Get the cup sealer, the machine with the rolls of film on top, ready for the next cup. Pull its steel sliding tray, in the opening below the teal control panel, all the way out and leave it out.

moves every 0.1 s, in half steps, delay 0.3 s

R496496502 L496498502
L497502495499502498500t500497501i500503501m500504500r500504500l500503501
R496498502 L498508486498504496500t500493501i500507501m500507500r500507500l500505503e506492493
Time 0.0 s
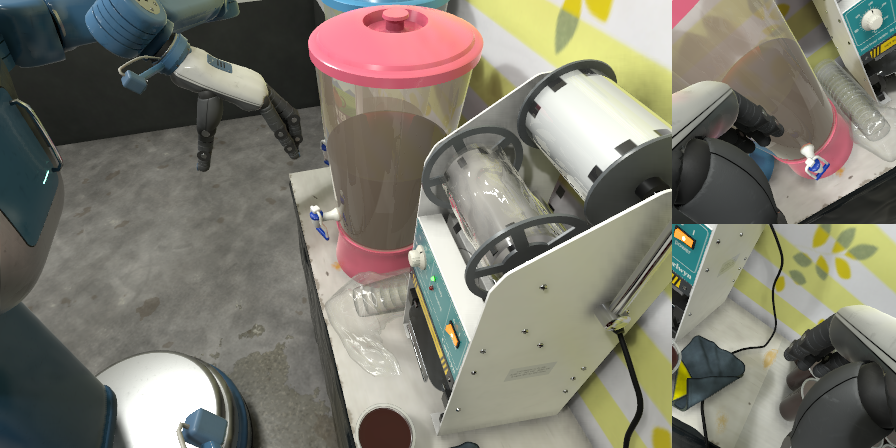C545 R509627259500600499598500521137t521485675i530648677m506649678r482650673l460647646e387531200 L458613408500600500402500480136t521516675i530351677m506351678r482350673l460353646e427576513

L498518468496508495500t500490501i500510501m500510500r500510500l500507504e510478489
L499530450494514492500t500490500i500510500m500510500r500510500e514464487
L504542438491518486500t500490500i500509500m500511500r500510500l501506503e516486482
L510548431490522483500t500490500i500509500m500511500r500510500l501506503e516526477
L518552434488522479500t500490500i500510500m500511500r500511500l500508503e510552480
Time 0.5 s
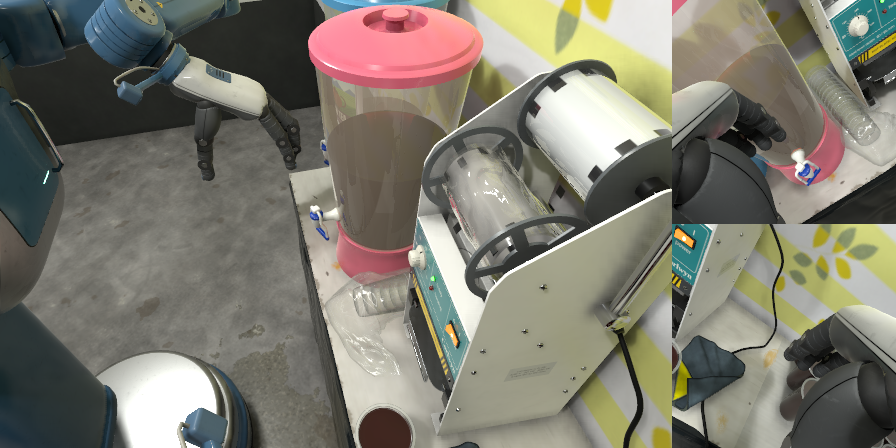C545 R509627259500600499598500521137t521485675i530648677m506649678r482650673l460647646e387531200 L458617402503600499401503484124t522506677i530361678m506360678r482359673l460359649e429574511

L526554442488522475500t500489500i500511500m500510500r500511500l500509503e502560486
L532554450487520473500t500489500i500511500m500510500r500511500l500507502e491576495
L535552457488518470500t500489500i500510500m500510500r500510500l500507501e483584501
L538550464489514468500t500490500i500510500m500510500r500505500l500509501e481578502
L541548470488512466500t500497500i500502500m500501500r500505500l500510500e478570504
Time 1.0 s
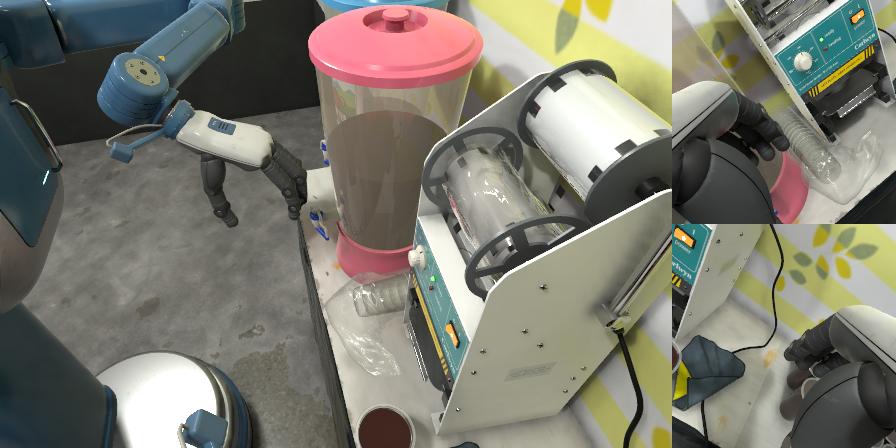C545 R509627259500600499598500521137t521485675i530648677m506649678r482650673l460647646e387531200 L465630384519598489402520503091t522490677i530378678m506377678r482377673l461371654e433579506

L542548472488510466500t500487499i500507499m500504499r500505500l500508500e478566501
L542546476490506465500t499500500i500502500m500503500r500503500l500501500e481566493
L542546476492504464500t499500500m500501500r500502500l500501500e485568483
L541546474494502463500m500501500e489568476
L538544473496498462500m500501500e495570465
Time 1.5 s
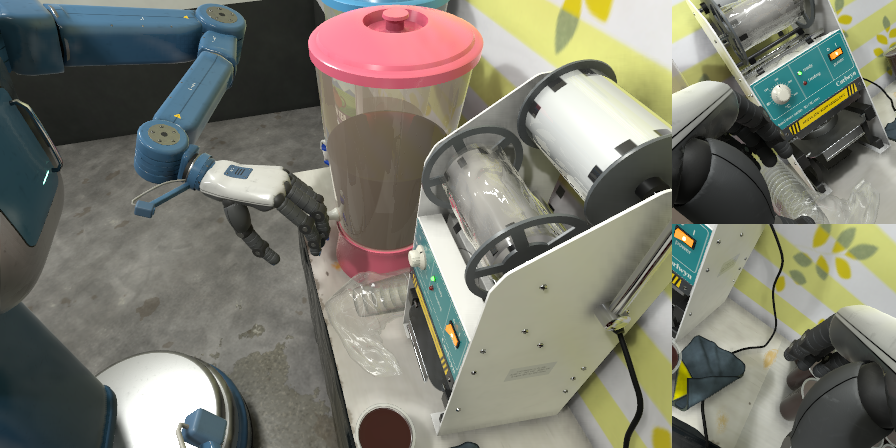C545 R509627259500600499598500521137t521485675i530648677m506649678r482650673l460647646e387531200 L478643374544587478413547512065t522475676i530390678m506387677r482388673l461385655e429597505

L537544470496494462500e499572452
L536544468496492462500e501572442
L534544464496490464500e504570432
L531544463499488465500e506570422
L530542460499486465500e507568411
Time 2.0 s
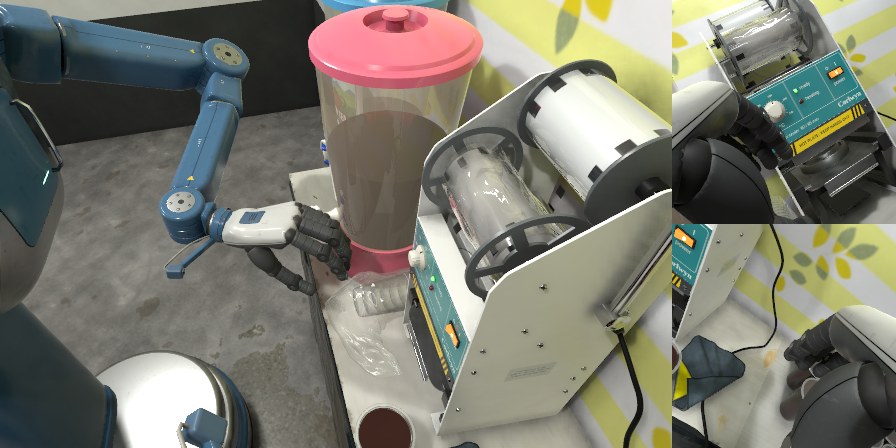C545 R509627259500600499598500521137t521485675i530648677m506649678r482650673l460647646e387531200 L490654366570567476433573509067t521478677i530389678m506389678r483389673l461386655e427615497

L530540455500482467500e506564400
L529540453503480468500e505560392
L529538453503480470500e500556387
L529536453502478471500e490560383
L527532454503478474500e472566385
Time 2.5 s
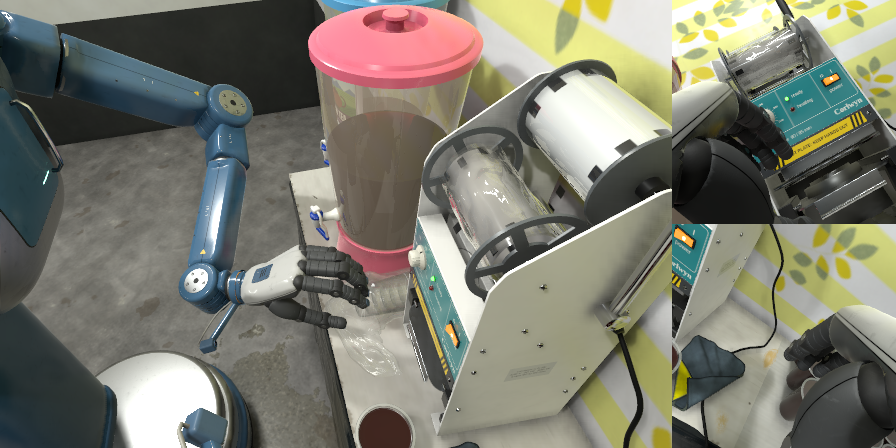C545 R509627259500600499598500521137t521485675i530648677m506649678r482650673l460647646e387531200 L501664355590542486458591502067t521478677i530389678m506390678r483389673l461386655e428632476

L525530459502478477500e462564390
L522524467502482481500e459554404
L519520474502486486500e462544419
L514514482502490490500e469532439
L507508492502494495500e477520460
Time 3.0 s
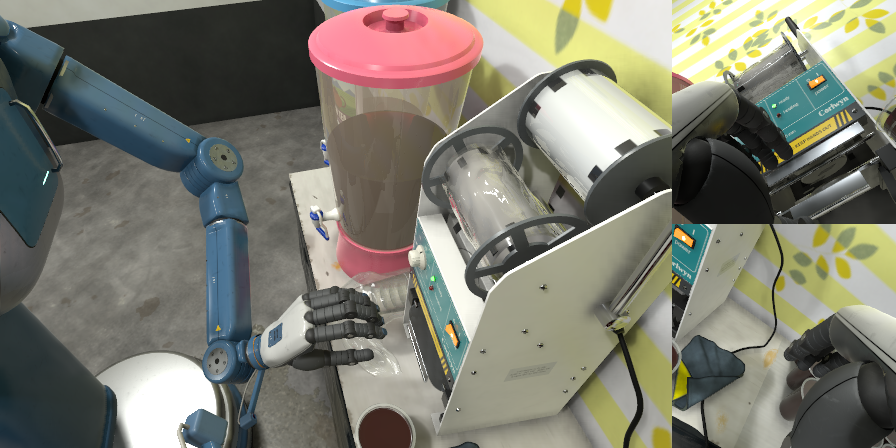C545 R509627259500600499598500521137t521485675i530648677m506649678r482650673l460647646e387531200 L510672343598517506483599498067t521478677i530389678m506390678r483389673l461386655e424649446

L504502498e488510479
hold
hold
hold
hold
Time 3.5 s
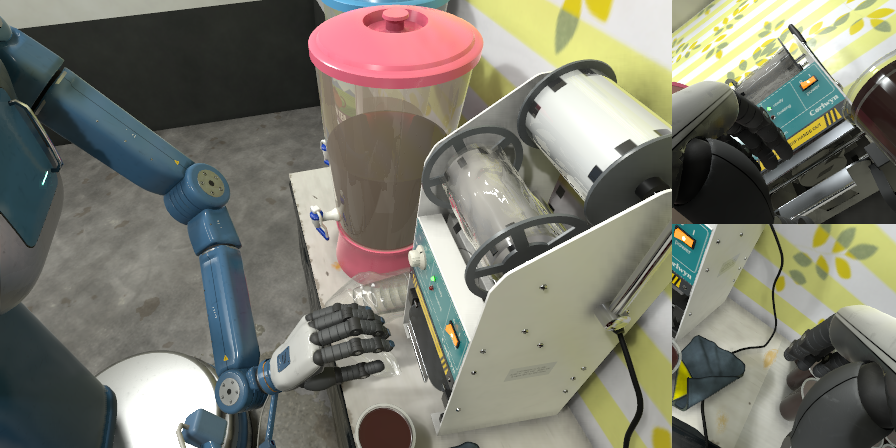C545 R509627259500600499598500521137t521485675i530648677m506649678r482650673l460647646e387531200 L513675340599510513490599499067t521478677i530389678m506390678r483389673l461386655e416656433

hold
L495496504500498500500
hold
L496496502
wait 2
L507498501t501498500i500503500m500502500r500502500l500503500
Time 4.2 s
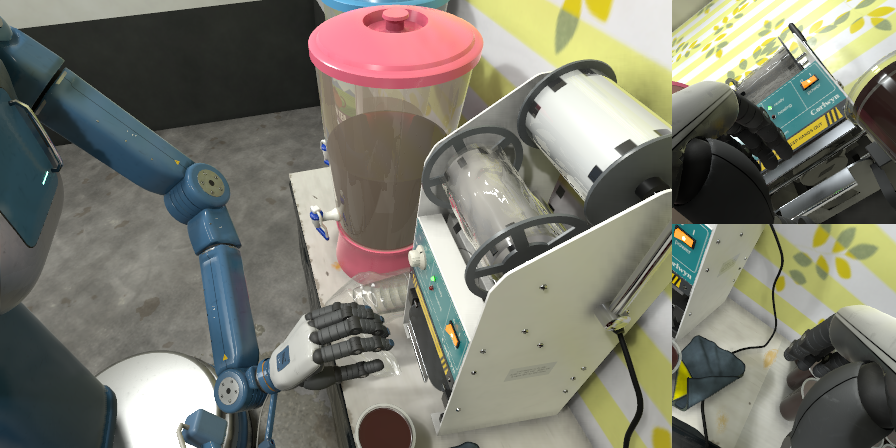C545 R509627259500600499598500521137t521485675i530648677m506649678r482650673l460647646e387531200 L512674340599510513490599499067t521478677i530389678m506390678r483389673l461386655e416657433

L519500498t501495500i500506500m500505500r500506500l500506500e494506483
L534500497t500491500i500509500m500508500r500509500l500509500e488510475
L543502498t500490500i500506500m500510500r500510500l500506500e486510469
L547500500t500497500i500506500m500504500r500505500l500505500e491504467
L546502503t500497500m500504500r500503500l500504500e502496471
L537500505t500501500i500501500m499500500
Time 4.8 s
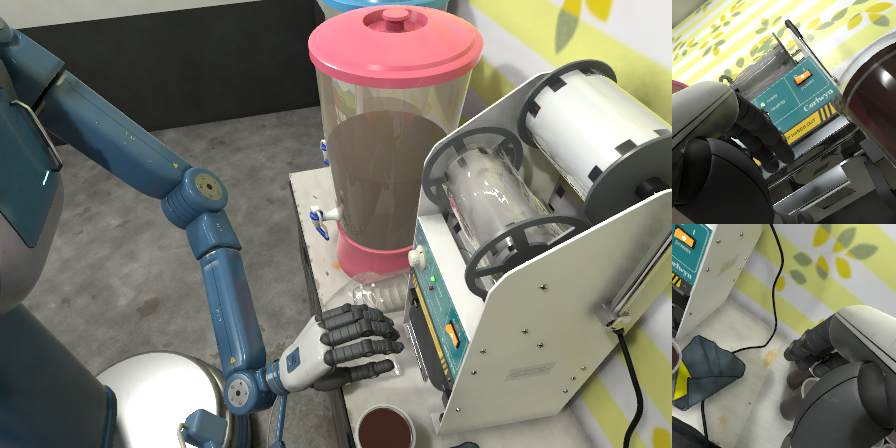C545 R509627259500600499598500521137t521485675i530648677m506649678r482650673l460647646e387531200 L518675340598510514490599499053t521471677i530397678m506396678r483396673l461393655e415658430

L529498504t501492499i500504499m500502500
L517498503t500499500i500501500
L511496504t500497500i500502500m500503500r500502500l500502500
L505496502t499496500i500504500m500505500r500506500l500505500
Lt500492500i500508500m500508500r500509500l500508500
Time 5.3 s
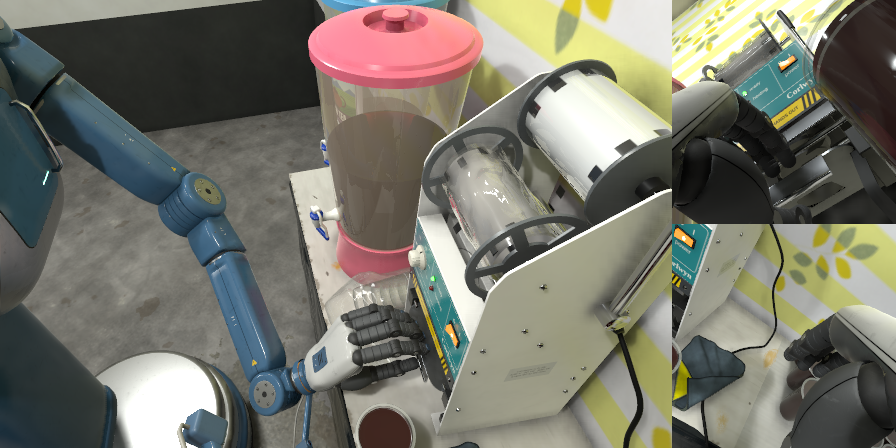C545 R509627259500600499598500521137t521485675i530648677m506649678r482650673l460647646e387531200 L529675340599510514490599499042t522465676i530403678m506401678r483401673l461398655e415657425

L499496503t500490500i500510500m500510500r500510500l500510500
L501496502t500490500i500511500m500511500r500510500l500511500
Lt500491500i500501500m500501500r500505500l500505500
Lt501492497i500505498m500501499r500502499l500503500
L501500502t502481493i500510496m500503497r500503499
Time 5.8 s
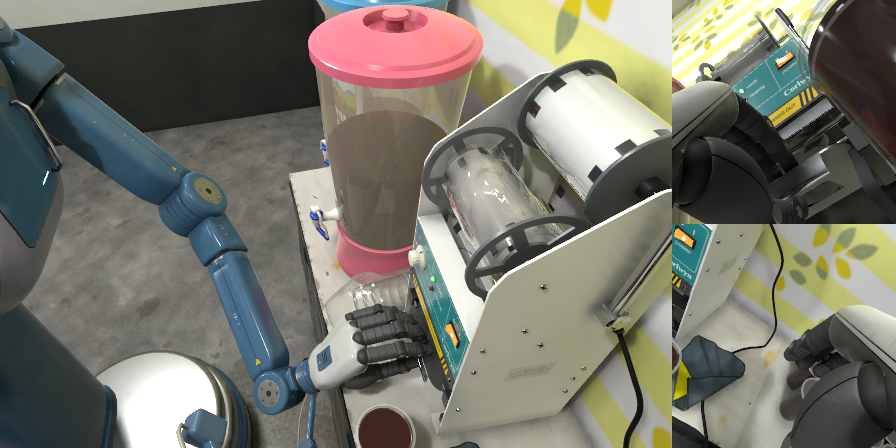C545 R509627259500600499598500521137t521485675i530648677m506649678r482650673l460647646e387531200 L531675340599510513490599499024t522456676i530411678m506411678r483411673l461408655e416656424

Lt503474490i499516495m500508497r500505498
Li499515495r500504499
Lt502474491i499517495m501509498l500502500
L496498502m501508497
L489498501r501504499
L478498499i499516495
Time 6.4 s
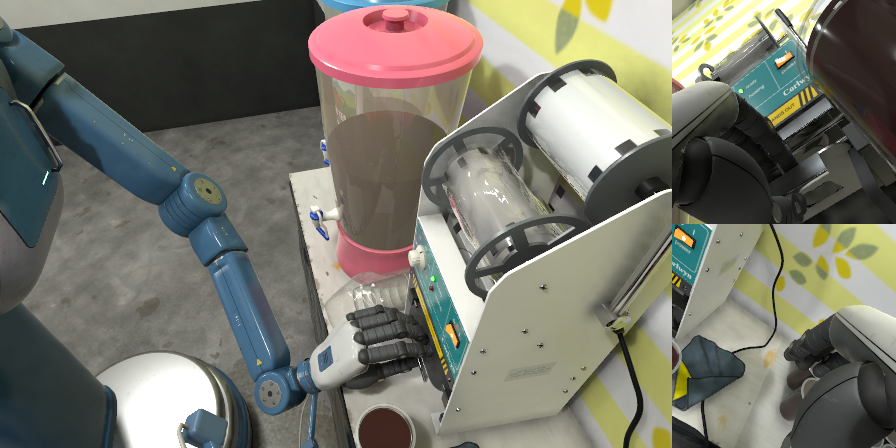C545 R509627259500600499598500521137t521485675i530648677m506649678r482650673l460647646e387531200 L531675340599510514490600499020t522454676i530413678m505412677r482413673l461413655e416656424

L456498496
L438498494
L422498490
L413498490e460532514
L411498489e448538511
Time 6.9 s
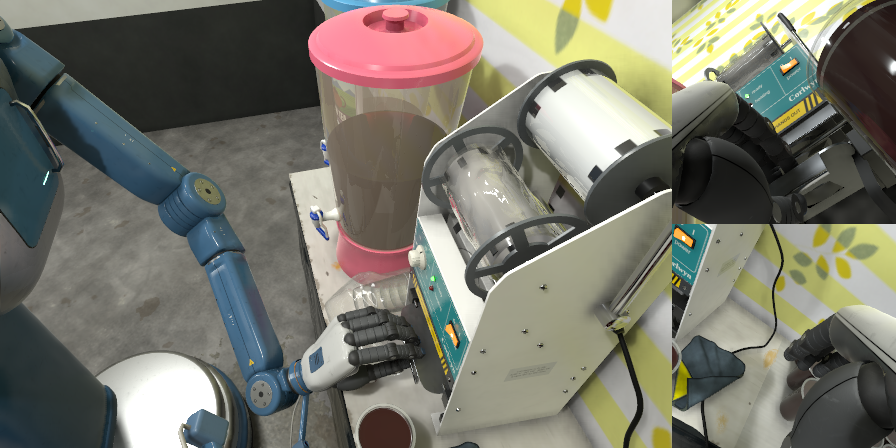C545 R509627259500600500598500521137t521485675i530648677m506649678r482650673l460647646e387531200 L525675339599510514490600499020t522454676i530413678m506413677r483413673l461415655e415658425

L413498490
L419498492
L428498492e456526501
L437498492e449528495
L446498494e458522495
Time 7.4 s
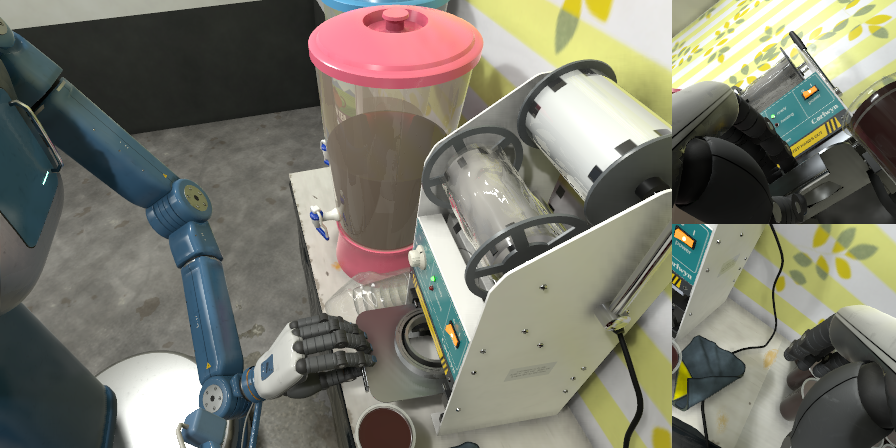C545 R509627259500600499598500521137t521485675i530648677m506649678r482650673l460647646e387531200 L504675336599510513490599499020t522454676i529413678m506413677r483414673l461415655e404666431

L456498496
L465498496
L477498498
L485498501
hold
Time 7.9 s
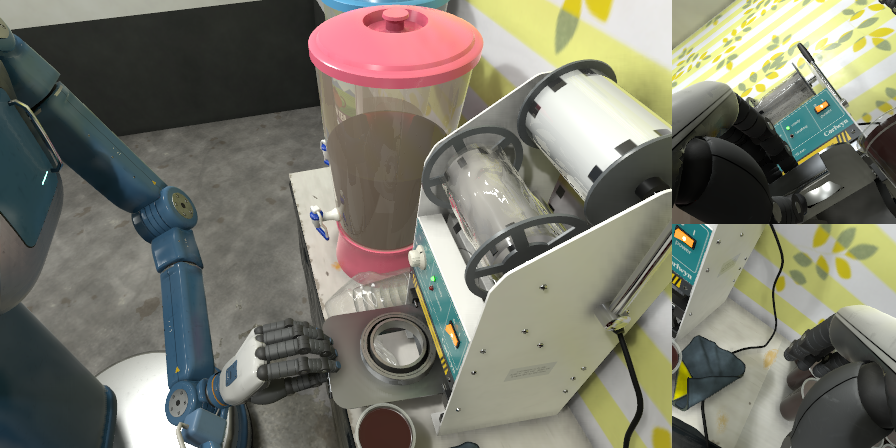C545 R509627259500600499598500521137t521485675i530648677m506649678r482650673l460647646e387531200 L489675335599510513490600499020t522454676i529414678m506413677r483414673l461415655e393672432

L494498501
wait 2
L491498500t501486496i500508498m500504499r500502499
Lt500499500i500501500m500501500r500501500
L489498501t500501500i500499500m500499500r500499500l500499500
L489498501
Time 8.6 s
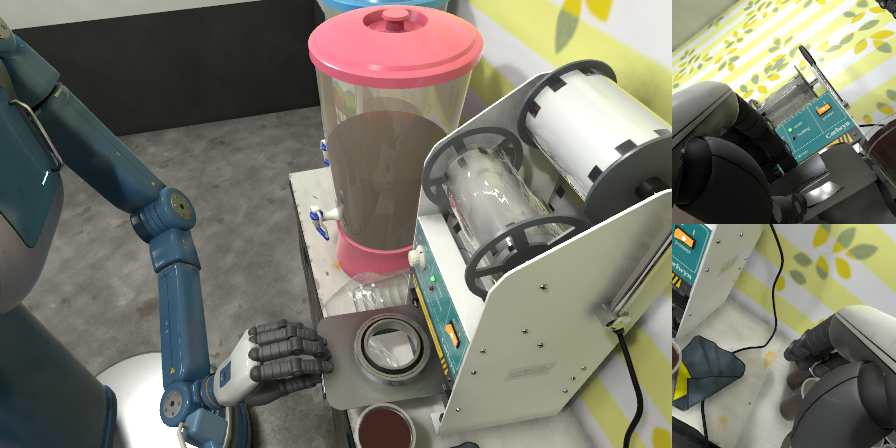C545 R509627259500600499598500521137t521485675i530648677m506649678r482650673l460647646e387531200 L488675334599510514490600499020t522454676i529413678m506413677r483414673l461415655e392672432

L491498500t500500499i500500499m500499499r500499500l500498500
L491498500i500500499m500499499r500499500l500498500
L487498500t500504500i500495500m500495500r500495500l500495500
L479496499t500508500i500490500m500492500r500490500l500489500
L463494497t500511501i500488500m500490501r500488500l500484500
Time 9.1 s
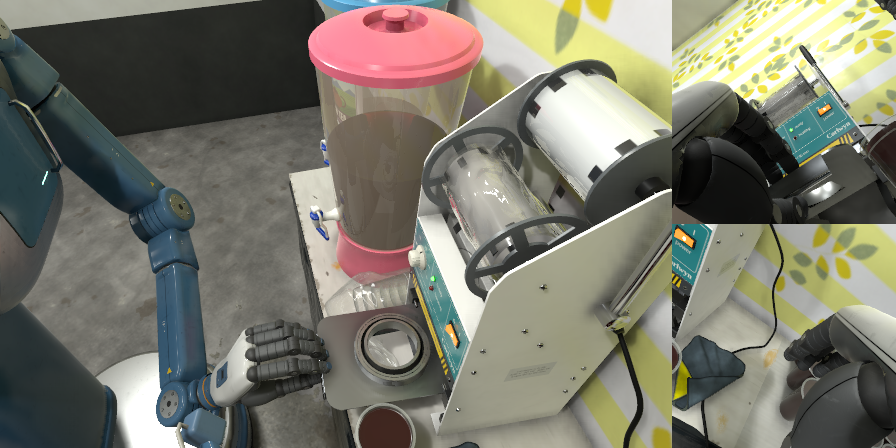C545 R509627259500600499598500521137t521485675i530648677m506649678r482650673l460647646e387531200 L486675334599510514490599499025t522458676i530411678m506411678r482412673l461413655e391673433

L446492494t500511500i500489499m500489500r500488500l501485500
L435490493t500511500i500491500m500489500r500489499l500487500
L432488492t500511500i500491500m500489500r500490499l500489500
L438482494t500511500i500490500m500490500r500490500l500489500e483508501
L446480494t500507500i500493500
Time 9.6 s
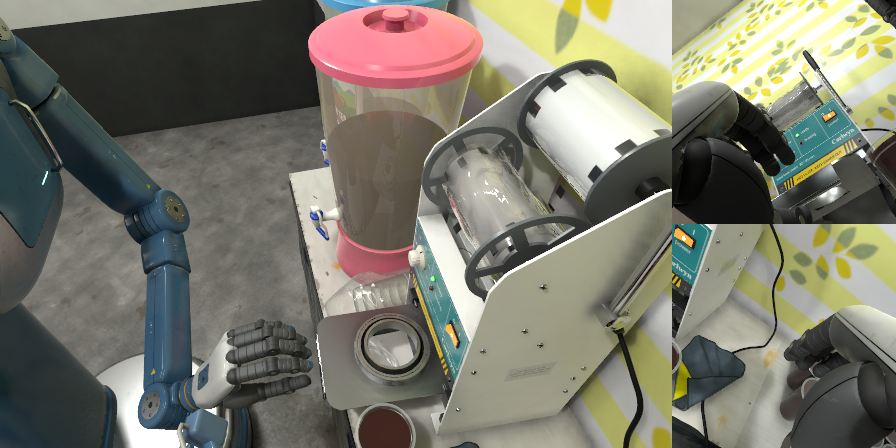C545 R509627259500600499598500521137t521485675i530648677m506649678r482650673l460647646e387531200 L477674333599511513489599499052t521470677i530397678m506397678r482397673l461395655e387674433

L463482495t500503500
L477486498
L489492501
hold
hold
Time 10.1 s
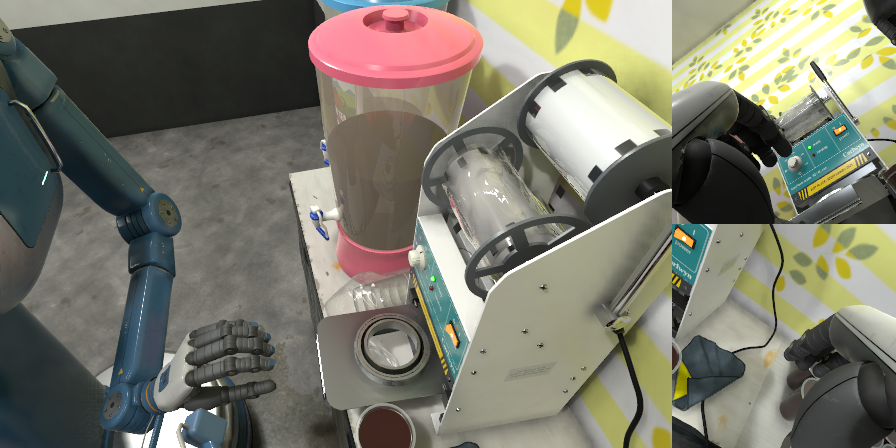C545 R509627259500600499598500521137t521485675i530648677m506649678r482650673l460647646e387531200 L463671331598511514489599499075t521482676i530386678m506385678r482385673l461382655e382677434

hold
hold
hold
hold
hold
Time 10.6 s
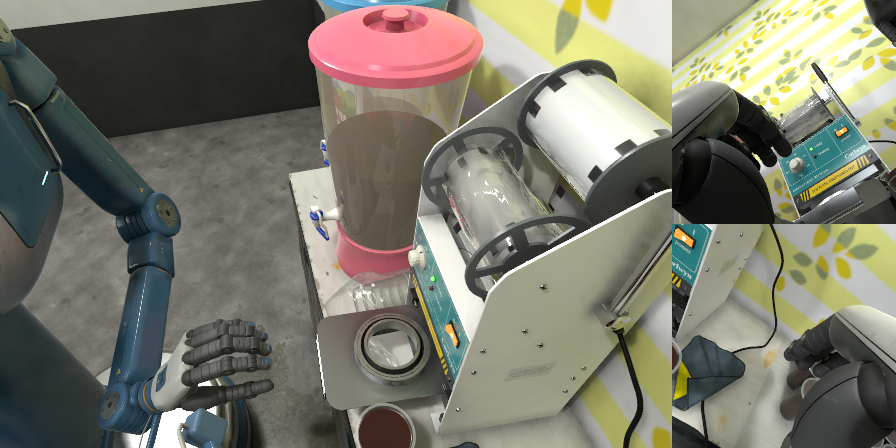C545 R509627259500600499598500521137t521485675i530648677m506649678r482650673l460647646e387531200 L462670331599510514490599499075t521482677i530386678m506385678r482385673l461382655e381677434

hold
hold
hold
hold
hold
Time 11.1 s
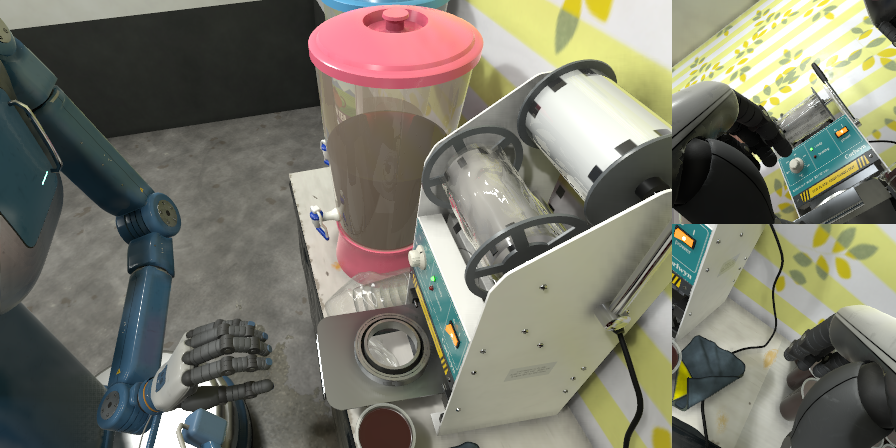C545 R509627259500600499598500521137t521485675i530648677m506649678r482650673l460647646e387531200 L462670331599510514490599499075t521482677i530386678m506385678r482385673l461382655e381677434

done
